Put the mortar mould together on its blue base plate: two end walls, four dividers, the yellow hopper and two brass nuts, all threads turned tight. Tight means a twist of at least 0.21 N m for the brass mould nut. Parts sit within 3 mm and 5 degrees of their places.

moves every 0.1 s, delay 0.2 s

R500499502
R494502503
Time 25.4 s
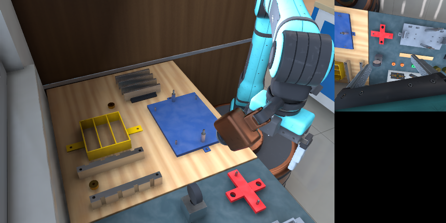C540 R554616357500600500571500430110

R484506506499501501488
R471513509497503502500
R461518512496504504488
R452523515496505505500
R446526516495506506489
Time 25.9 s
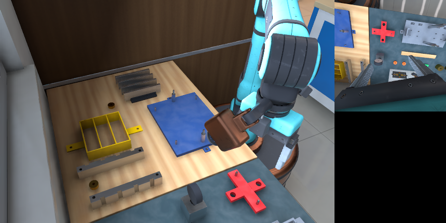C540 R546620358498600498569500428086

R442528517495507506500
R441528518494507507488
R440528518494507507500
R440528518494507508488
R440529518495508508500
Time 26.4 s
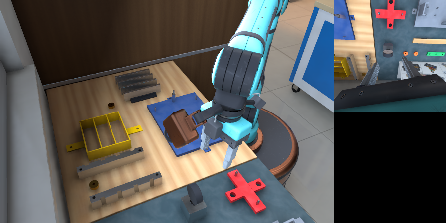C540 R525630364491599492563500423063

R441529518495508509495
R441530517495508509500
R442532516495507509500
R443535516495507508500
R445537515496507508500
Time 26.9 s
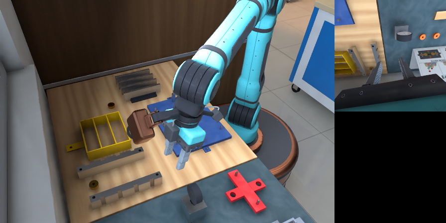C540 R500643370479597486554500416046

R447539514496507508500
R450542512496507508500
R456543509496506508500
R464543506497505507500
R475538504498504505500
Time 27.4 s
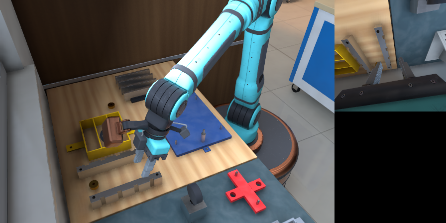C540 R478659376468593483546500411046

R484532501499503503500
R491523500499502502500
hold
hold
hold
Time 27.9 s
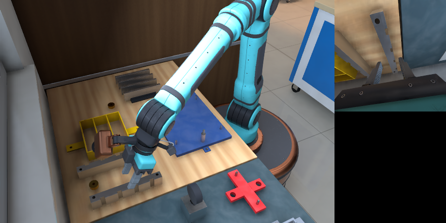C540 R469674376462591483541500409046

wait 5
R501498501
hold
hold
R501498501
hold
hold
R499507500
R497516499
R495525497
R495527497
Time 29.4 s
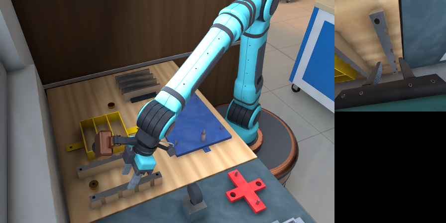C540 R469675376461591482541500409046

R496523497
R497517498
hold
R499504500
hold
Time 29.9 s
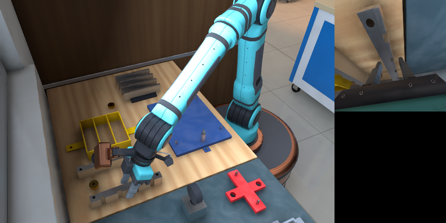C540 R467685375461591482541500409046

hold
R500499501500500500460
R501499501500500500460
R501499501500500500464
hold
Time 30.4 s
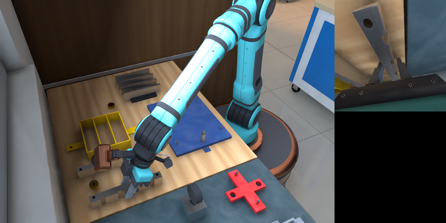C540 R466686375461591483541500409024

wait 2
R501487501500498500500
R502474503500496500500
R505458511500488500500
R510448522500481501500
R517447537499474501500
R522456548499469501500
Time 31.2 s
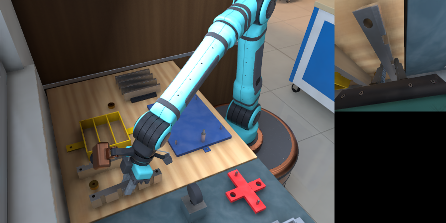C540 R467679376464591480549500413024

R524468555499467501500
R525479557499466501500
R525488557500467501500
R525492557500466500500
R525493557500466500500
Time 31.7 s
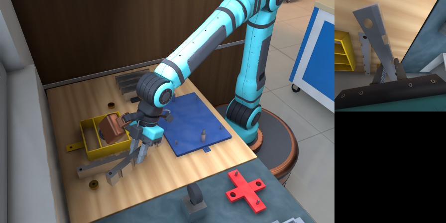C540 R476667396476591465583500444024

R525494557500466500500
R526494558499466500500
R526496559499466500500
R526498561500467500500
R526502562500467500500
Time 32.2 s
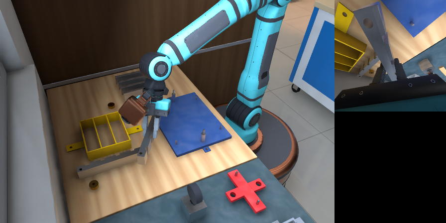C540 R486666420496591458600500491024

R525507558500470500500
R522512551500474500500
R516517536500482500500
R510518523500488500500
R505513511
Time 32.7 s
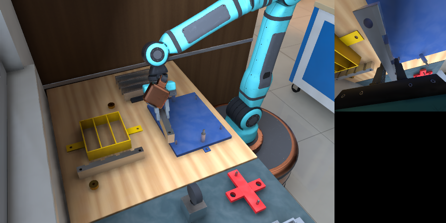C540 R495670441513590460595500532024

R502504505
hold
hold
hold
hold
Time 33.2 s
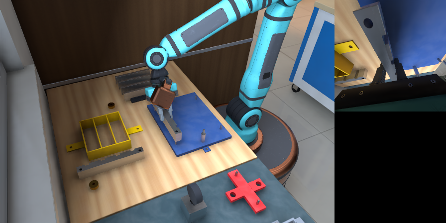C540 R497676447517591461591500541024

hold
R500495501
R500496501
R500498501500499500500
R500500501
R501501501
R501501501
R501501501
R500501501
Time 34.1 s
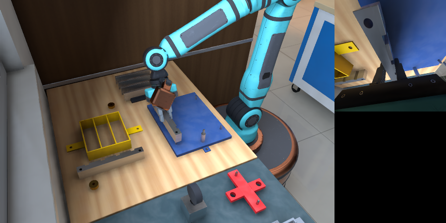C540 R497677447518591462591500542024

R500502501
R500501501
R501501501
R501501501
R501501501
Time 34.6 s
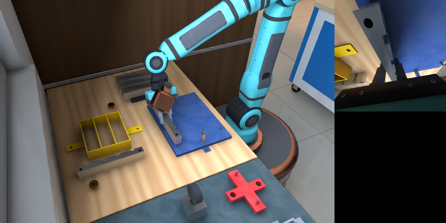C540 R497680447518591462591500542024

R500501501
R501500501
hold
hold
R500495501
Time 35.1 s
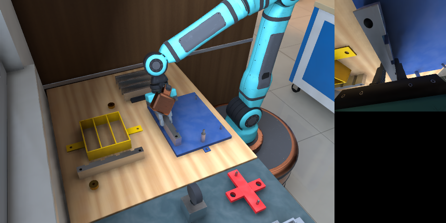C540 R497682447518591462591500542024

hold
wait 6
R501495501500500500513
R501499500
hold
hold
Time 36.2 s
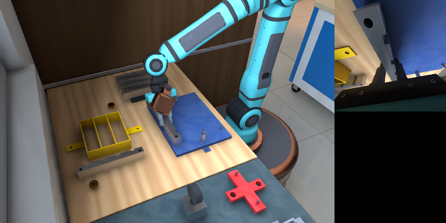C540 R497682447518591462591500542034

hold
hold
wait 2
R500488503
R498477504500501500500
R492464501500506501500
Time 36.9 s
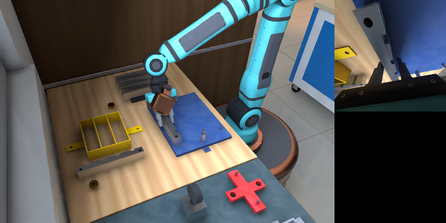C540 R497682447518591462591500542037

R484459493500513501503
R475465481500522500500
R469474471500529500504
R466485464500534500500
R466491462500535500500
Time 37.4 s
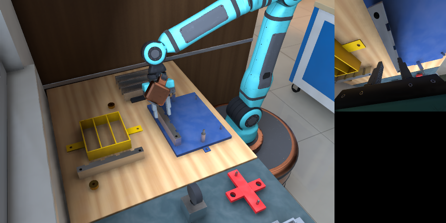C540 R492670445512591460595500530040

R467494463500535501500
R468497464500535501503
R468498465500535501500
R469499465500536501500
R469500465500536501500
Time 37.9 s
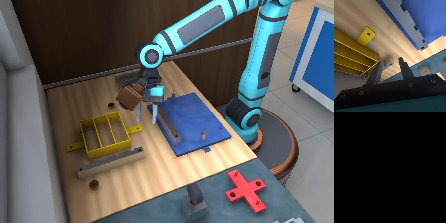C540 R478666430493591460598500482045

R469501465500536501500
R468502465500535501500
R468505465500535501500
R467509465500534501500
R469514467500532501500
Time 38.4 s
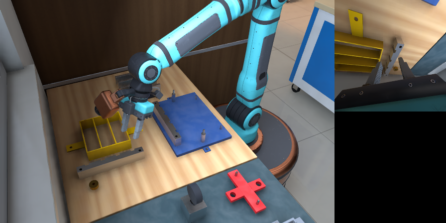C540 R463667414473592471573500432045

R475518474500525500500
R483519483500517500500
R491514492
hold
R500501500499501501500
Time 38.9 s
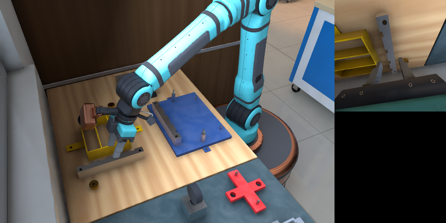C540 R453673402464592483542500409045

R501499500
hold
hold
hold
R499507500
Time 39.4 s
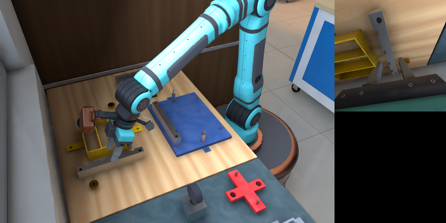C540 R452675402463591483541500409045

R498516499
R496524498
R496525498
R496522499
R497517499
hold
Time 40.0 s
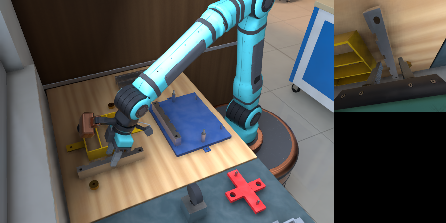C540 R451682401463591483541500409045

R500504500
hold
hold
hold
R501498500500500500460
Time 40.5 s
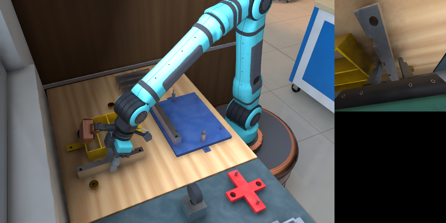C540 R450686401463591483541500409045

R501498500500500500460
R501498500500500500461
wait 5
R501487500
R502474501500498500500
R506457503500493500500
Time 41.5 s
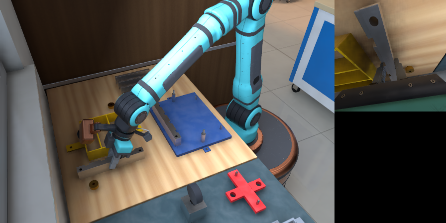C540 R450686401463591483541500409024

R512444508500487501500
R524438516499482501500
R535443524499480501500
R545454531499478501500
R552468536499476501500
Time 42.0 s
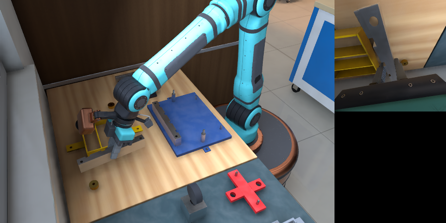C540 R454670404467592478555500416024

R555481539500475501500
R557489540500474501500
R558493541500474500500
R558495541500474500500
R558495542500473500500
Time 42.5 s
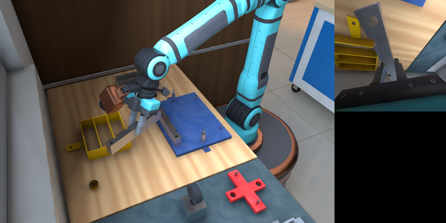C540 R473661417475591469578500438024

R559495542499473500500
R559495542499473500500
R559495542500473500500
R558495543500473500500
R558495543500474500500
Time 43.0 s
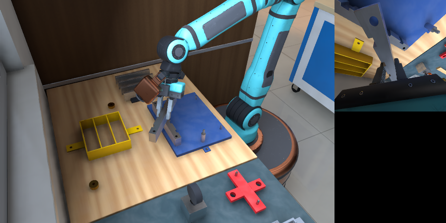C540 R497661434489591461596500473024

R558497543500475500500
R558499543500475500500
R557505542500476500500
R554512540500477499500
R545521534500480499500
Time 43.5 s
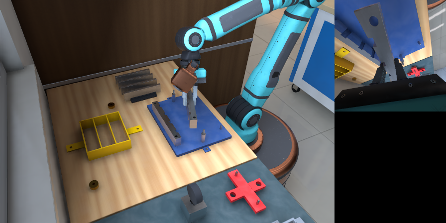C540 R523661454506591460599501515024

R534527526500484499500
R521529517500489500500
R512525509500493500500
R505515505500496500500
hold
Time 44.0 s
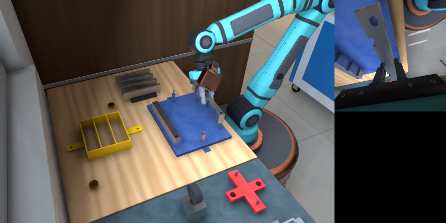C540 R538671465515591462592500538024

hold
hold
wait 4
R499496503
R498498503
R499500503
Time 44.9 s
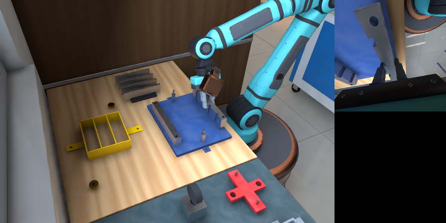C540 R539676466517591463591500541024

R499501502
R500502501
R500502501
R500502501
R500501502
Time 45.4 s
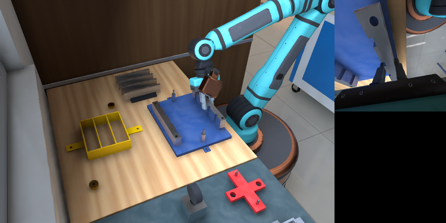C540 R538678466517591463591500541024

R500501502
R500501501
R500502501
R500502501
R500501501
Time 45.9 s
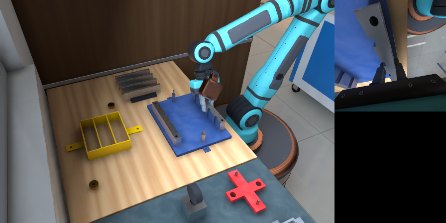C540 R538681466517591463591500541024

R500500502
hold
hold
R500495501
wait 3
R500499501500500500513
hold
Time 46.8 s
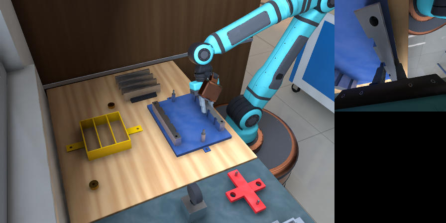C540 R538683466517591463591500541024

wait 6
R500500500
hold
hold
hold
R500490503
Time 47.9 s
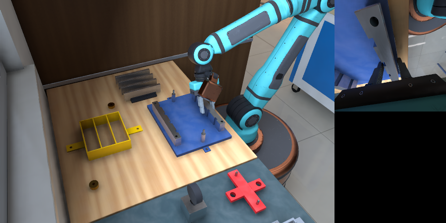C540 R538683466517591463591500542037

R499479505
R495464509500503501500
R489456514500507501500
R478455522500514500500
R467460530500520500497
